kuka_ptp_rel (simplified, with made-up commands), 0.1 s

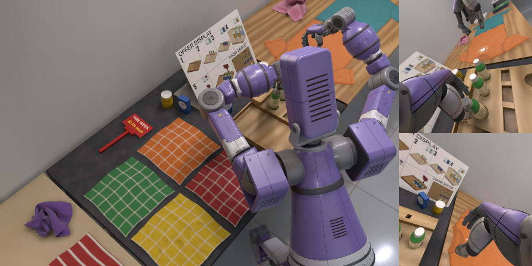R joints 132 51 -64 76 -99 85 -172, 637 -298 213, 0 0 -100, 96 27 0, 48, tips 15 15 125, 24 78 126, 6 78 125, -10 40 66. L joints 136 15 -82 102 68 -84 67, 521 -91 132, 0 0 -100, -93 36 0, 33, tips 15 -21 125, 23 -69 125, 6 -70 125, -10 -41 59. Torso joints 275. Base. Camera -501 544 1256, 62 -17 -77, -31 -95 -3

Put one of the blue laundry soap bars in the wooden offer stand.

L: GRIP(42.5)
